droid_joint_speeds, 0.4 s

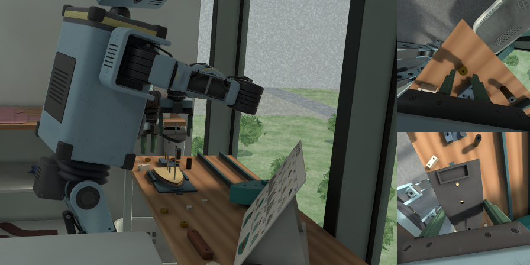R joints 87 17 -88 131 77 -98 -140, 248 -30 981, 1 0 -100, 95 -30 1, 88. L joints 76 59 -102 134 54 -76 10, 263 234 847, 0 1 -100, 95 30 0, 38. Torso joints 498. Base. Camera -567 -1698 1394, 47 86 -21, 88 -47 6

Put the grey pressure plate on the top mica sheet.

[-0.04, 0.01, -0.10, 0.02, -0.09, 0.06, -0.15, 0.32, -0.01, 0.00, 0.00, 0.00, -0.01, 0.00, 0.01, 0.65, 0.001, 0.000, 0.000, 0.000]
